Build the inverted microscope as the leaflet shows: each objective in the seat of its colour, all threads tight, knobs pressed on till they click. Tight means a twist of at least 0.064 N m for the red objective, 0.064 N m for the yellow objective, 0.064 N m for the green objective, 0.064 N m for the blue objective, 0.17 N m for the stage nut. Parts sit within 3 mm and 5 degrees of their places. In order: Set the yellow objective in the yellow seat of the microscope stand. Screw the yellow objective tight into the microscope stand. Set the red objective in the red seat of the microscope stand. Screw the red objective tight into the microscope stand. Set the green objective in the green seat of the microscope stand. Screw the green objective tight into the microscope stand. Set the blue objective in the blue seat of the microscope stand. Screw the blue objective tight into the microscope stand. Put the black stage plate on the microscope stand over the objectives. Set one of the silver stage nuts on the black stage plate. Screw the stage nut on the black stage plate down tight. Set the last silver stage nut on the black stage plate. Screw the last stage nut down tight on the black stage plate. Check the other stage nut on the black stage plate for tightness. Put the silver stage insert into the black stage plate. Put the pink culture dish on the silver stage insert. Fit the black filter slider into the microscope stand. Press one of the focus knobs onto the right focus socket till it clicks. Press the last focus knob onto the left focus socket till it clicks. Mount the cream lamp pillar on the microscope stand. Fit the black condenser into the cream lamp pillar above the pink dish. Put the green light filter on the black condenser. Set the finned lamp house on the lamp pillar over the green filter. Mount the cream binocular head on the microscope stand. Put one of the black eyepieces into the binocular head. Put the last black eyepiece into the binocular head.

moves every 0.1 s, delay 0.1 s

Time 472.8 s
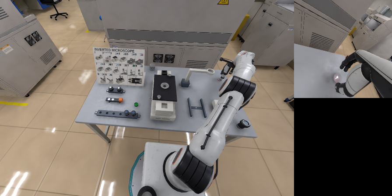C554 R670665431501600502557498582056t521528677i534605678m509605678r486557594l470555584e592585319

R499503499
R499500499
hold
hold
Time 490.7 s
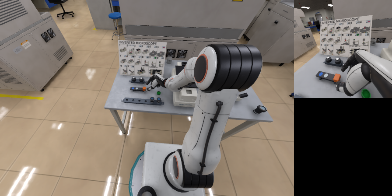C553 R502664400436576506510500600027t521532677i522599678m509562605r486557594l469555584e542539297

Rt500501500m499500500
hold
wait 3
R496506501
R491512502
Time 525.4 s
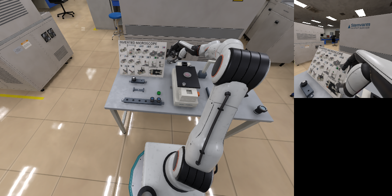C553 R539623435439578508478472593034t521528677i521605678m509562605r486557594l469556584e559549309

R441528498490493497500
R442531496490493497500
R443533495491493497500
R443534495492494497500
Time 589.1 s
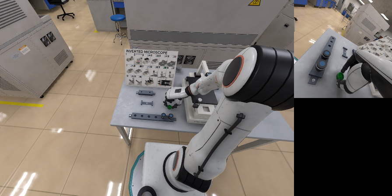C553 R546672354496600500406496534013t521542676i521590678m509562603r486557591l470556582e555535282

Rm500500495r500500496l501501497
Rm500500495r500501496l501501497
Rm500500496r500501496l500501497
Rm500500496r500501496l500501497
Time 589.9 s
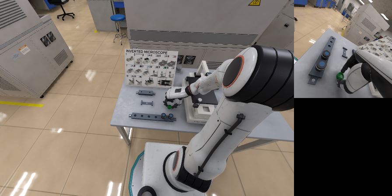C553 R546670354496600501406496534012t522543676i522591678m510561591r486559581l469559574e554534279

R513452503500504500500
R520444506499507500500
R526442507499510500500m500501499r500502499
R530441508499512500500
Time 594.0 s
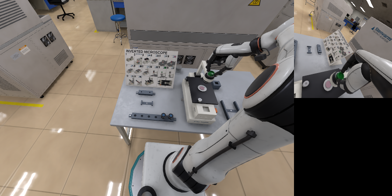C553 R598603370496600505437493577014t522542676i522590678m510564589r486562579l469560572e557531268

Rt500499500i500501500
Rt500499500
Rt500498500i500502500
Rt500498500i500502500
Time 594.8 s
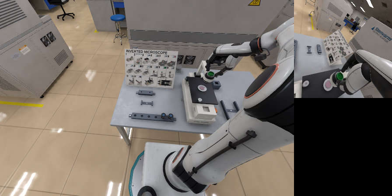C553 R598603370496600505437493577020t522537677i522595678m510563590r486561581l469559573e557531268

Rt500499500m499499506r500499504l501498504
Rm500497506r500496506l501498507
Rm500498506r500497505l501499506
Rr500498505
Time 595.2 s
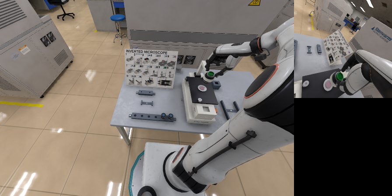C553 R598603370496600505437493577021t521536677i522597678m509561599r486559587l469556579e557531268

Rm500501503r500500503
Rm500501502r500500503l500500501
R500492499m500501502
R500485499m500501502
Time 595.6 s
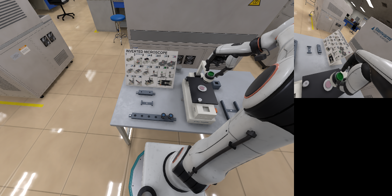C553 R598603370496600505437493577021t521536677i522597678m509561604r486557593l470555584e557531268

R499482503
R498485511t500497500i500502500
R495492524500500500500t500492500i500508500
R494500537t500487500i499513500
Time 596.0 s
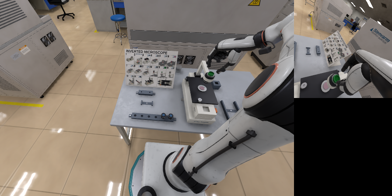C553 R598596373496600505437493577024t521534677i522598678m509561605r486557594l469555584e559532271

R493504550501502499500t500488500i499512500
R493504558502503498500
R493502561502503497500
R494502562503504497500
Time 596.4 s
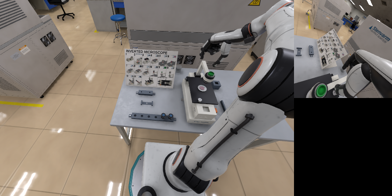C553 R595597395498600505439495579044t521521677i521612678m509562605r486557594l469555584e565538286

R494504562504505496500
R494506561504505496500
R492512560504505496500
R490518558504505496500
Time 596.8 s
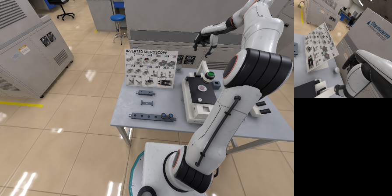C553 R594600422503600506444497583044t521521677i521612678m509562605r486557594l469555584e569550305

R488527551504505495500
R486536544504505495500
R483544535504506495500
R482551528503506495500
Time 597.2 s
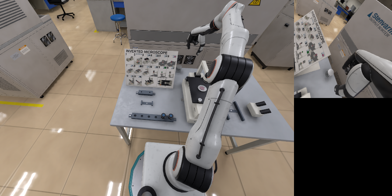C553 R589611441509599507449499586044t521521677i521612678m509562605r486557594l469555584e568560315

R482554523503505495500
R483556521503504496500
R484554521503503497500
R487550521502503497500
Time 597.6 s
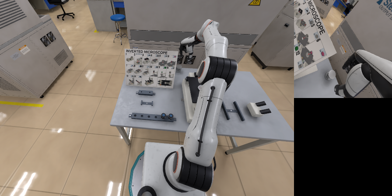C553 R582637453516598507456500590044t521521677i521612678m509562605r486557594l469555584e563567323

R491541518502502498500
R495530514
R499518508
R501511504
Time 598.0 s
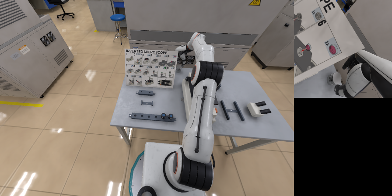C554 R578653461518598508458501591044t521521677i521612678m509562605r486557594l469555584e562575328

R502505501
R501504499
hold
hold
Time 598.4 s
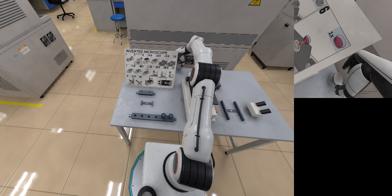C553 R579656461518598508458500591044t521521677i521612678m509562605r486557594l469555584e562576329

R501499500
hold
hold
hold
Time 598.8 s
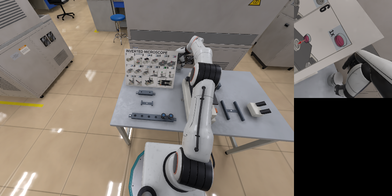C553 R579656462518598509458500591044t521521677i521612678m509562605r486557594l469555584e562576329

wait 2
R501504499
R502510499
R504516500
R504516501
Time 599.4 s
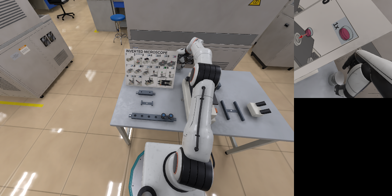C553 R580660462518598509458500591044t521521677i521612678m509562605r486557594l469555584e563577330

R503514500
R502510500500501499500
R501504499
hold
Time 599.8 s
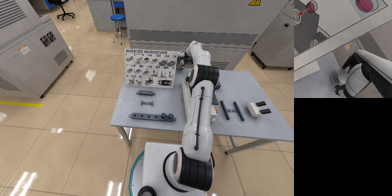C553 R581665462519598508459500591044t521521677i521612678m509562605r486557594l469555584e563580331

R500499499
Rt500505500i500497500
Rt500507500i500495500
Rt500507500i500495500
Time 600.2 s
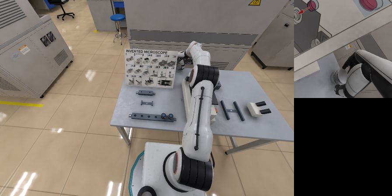C553 R581665462519598508459500591039t521525677i521609678m509562605r486557594l469555584e563580331

Rt500505500i500495500
Rt500504500i500495500
Rt500504500i500495500
Rt500499500i500495500
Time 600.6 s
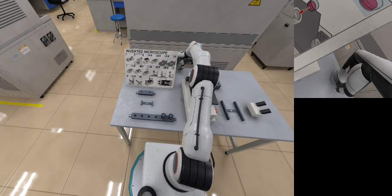C553 R581665462519598508459500591031t521530677i521604678m509562605r486557594l469555584e563580331

Rt500499500i500494500
Rt500504499i500496499
Rt501514498i502488498m500500496r500501497l501500497
Rt502523495i503481495m500499495r500500496l501501496
Rt502523495i503479495r500500496
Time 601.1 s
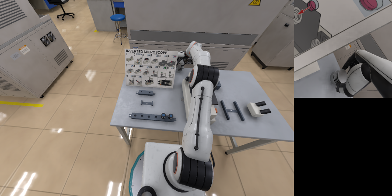C553 R581665462519598508459500591028t521531676i522600678m509562603r486558592l470556583e563580331

Rt501523495i502478495m500500495r500500496l501501496
Rm500500495r500500496
Rt502523495m500500496r500500496l501501497
Rm500500496r499501496l500501497
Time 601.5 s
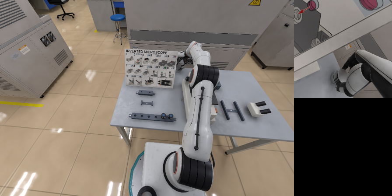C553 R581665462519598508459500591027t521532676i521600678m509561597r486557587l470557578e563579331

Rm500500496r499501496l500501497
hold
Rm500501497r500501497l500501497
R500494499
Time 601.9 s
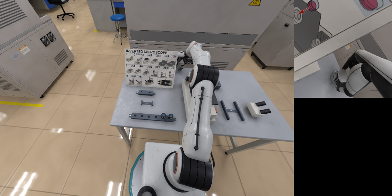C553 R581665462519598508459500591027t521532676i521600678m509561592r486558583l469558575e563579331

R501486498
R503471495500499500500m500502498r500502498
R505456490500498500500
R507445484500496500500
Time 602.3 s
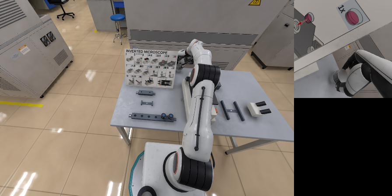C554 R582657461519598509458500591028t521532676i521600678m509563589r486560580l469559572e563574328

R508440478500494500500
R508440472500492500500
R508440468499491501500
R507442466499490501500
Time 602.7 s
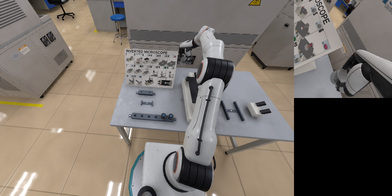C553 R585633451519597512449499586028t521532676i521600678m509564589r486560580l469559572e564561318

R508444464499488500500
R508446460498487500500
R508449456498487500500
R508453452498486501500
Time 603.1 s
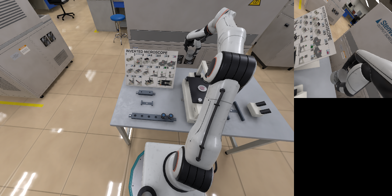C553 R588609436517597516435499576028t521532676i521600678m509564589r486560580l469559572e565550306

R508458447498485501500
R510466443498484500500
R510474439498483500500
R510481436498483501500
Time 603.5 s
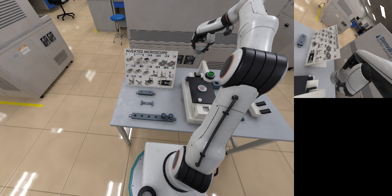C553 R592593413514597520419499559028t521532676i521600678m509564589r486560580l469559572e565541293

R510488434497484501500
R510492433497486500500
R509493435497489501500
R507495444497493501500
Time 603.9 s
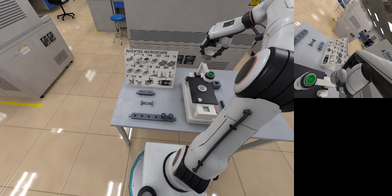C553 R595588386510597524408499540028t521532676i521600678m509564589r486560580l469559572e561534277

R506499455496496501500
R504503471
R502507486
R500508494
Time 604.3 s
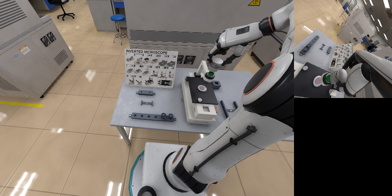C553 R598588370508597523406499535028t521532676i521600678m509564589r486560580l469559572e558532271

R499505498
R499502499
hold
hold
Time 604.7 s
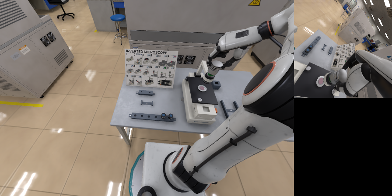C553 R598591369507597521406500535028t521532676i521600678m509564589r486560580l469559572e559532271

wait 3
R500499499
R500501499
R500503500
R500503500
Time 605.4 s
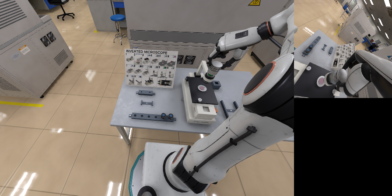C553 R598592369507597521406500535028t521532676i521600678m509564589r486560580l469559572e559532271

R500502499
R500503499
R500504499
R499504500
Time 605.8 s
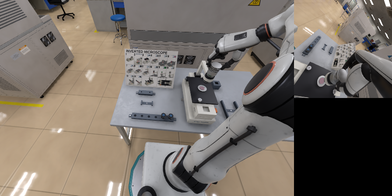C553 R598594369507597521406500535028t521532676i521600678m509564589r486560580l469559572e559532271

R499503500
R500503499
R500503499
R500504499
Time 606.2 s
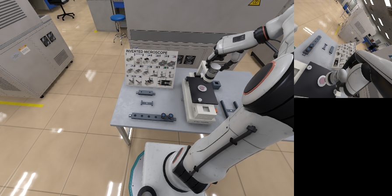C553 R598596369507597521406500535028t521532676i521600678m509564589r486560580l469559572e559532271

R499504500
R499503500
R499502499
R500499499
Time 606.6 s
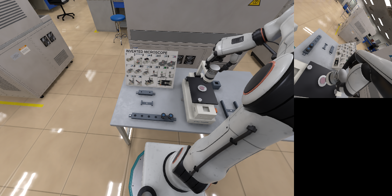C553 R598597369507597521406500535028t522532676i521600678m509564589r486560580l469559572e559532271

hold
hold
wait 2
Rt500523495i503478494r499501500
Rt500517496i502483496
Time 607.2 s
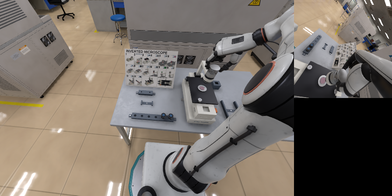C553 R598597369507597521406499535028t522532676i521600678m509564589r486560580l469559572e559532271

Rt500506499i501494499r500500499
Rt501500500i500501500r501500500
Rt500499500i500502500
Rt500499500i500502500
Rt500498500i500502500
Rt500495500i500506500m500499503r499499502l500499502
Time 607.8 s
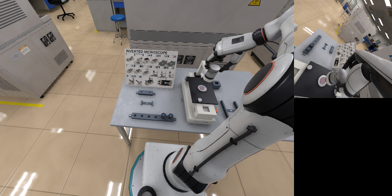C553 R598597369507597521406500535033t521529677i521603678m509564589r487561580l469559572e559532271

Rt500494500m500499508r499498506
Rt500497500m500497510r499498505l501498507
Rm500499510r500498509l501498505
R499498499m499500508l500499503
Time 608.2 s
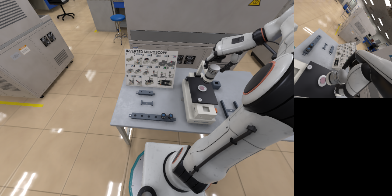C553 R598597369507597521406500535039t521524677i521608678m509561600r486558587l469557578e559532271

R499492498r500499506l501498504
R499485496m500500503
R499478494r500500502l501499503
R498475494l500500502
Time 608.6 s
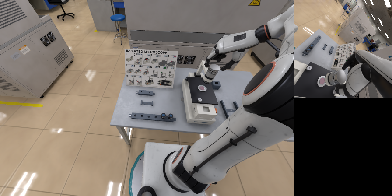C553 R597591368508597521406500535039t521525677i521609678m509561605r486557593l470555582e558532270

R498478497
R499485499l500501502
R500493500
hold
